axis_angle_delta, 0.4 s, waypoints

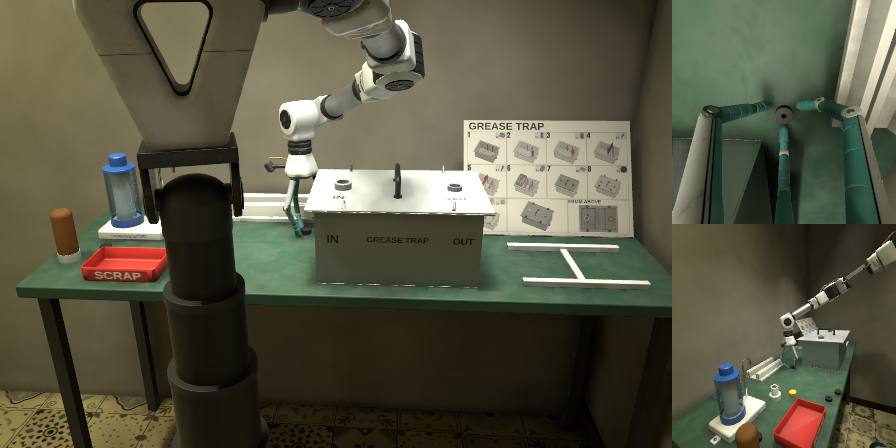R 571 -251 13, -7 -2 -100, 67 -74 -3, 43, tips 0 -28 199, 24 14 199, -24 14 200. Base. Camera -801 -38 610, 90 -19 -39, -22 -98 -1

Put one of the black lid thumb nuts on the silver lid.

position: 0.0 0.0 0.0; rotation: -0.29 -0.72 -0.63 0.2; gripper: 1.9; thumb: 0.0 1.2 0.0; index: -1.1 -0.7 0.0; middle: 1.2 -0.7 0.0
base: 0.0 0.0 0.0
